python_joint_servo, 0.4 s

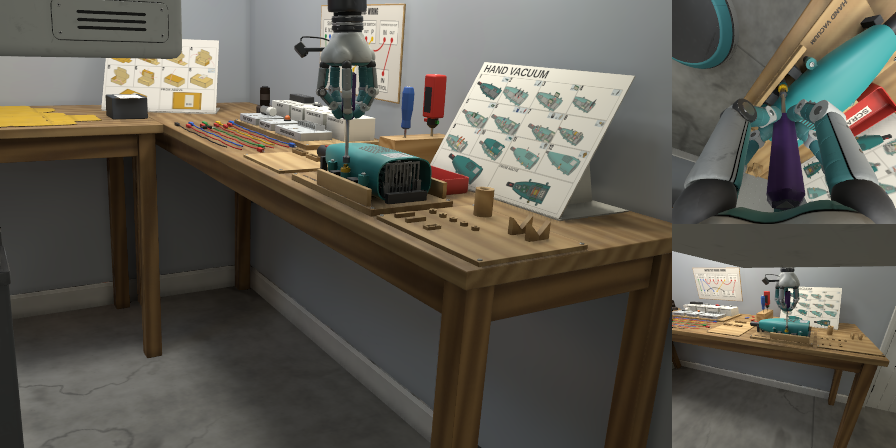R joints -28 46 90 -4 42 45, 597 268 1024, 5 -3 -100, 97 -24 5, 19, tips 0 -19 145, 19 -6 146, 11 14 145, -10 13 144, -16 -5 145. Torso joints 856. Base. Camera -69 -916 1179, 46 84 -27, 88 -47 4
arm.servo_j([-0.482, 0.802, 1.570, -0.072, 0.741, 0.777])
arm.gripper.move(0.019)
arm.move_thumb(0.000, -0.019, 0.145)
arm.move_index(0.019, -0.006, 0.146)
arm.move_middle(0.011, 0.014, 0.145)
arm.move_ring(-0.010, 0.013, 0.144)
arm.move_little(-0.016, -0.005, 0.145)
torso.move(0.856)
base.move(0.000, 0.000, 0.000)

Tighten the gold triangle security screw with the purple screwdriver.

arm.servo_j([-0.469, 0.790, 1.594, -0.023, 0.701, -0.070])
arm.gripper.move(0.004)
arm.move_thumb(0.001, 0.001, 0.133)
arm.move_index(-0.012, -0.006, 0.126)
arm.move_middle(0.002, -0.002, 0.135)
arm.move_ring(-0.002, 0.001, 0.136)
arm.move_little(0.005, -0.004, 0.132)
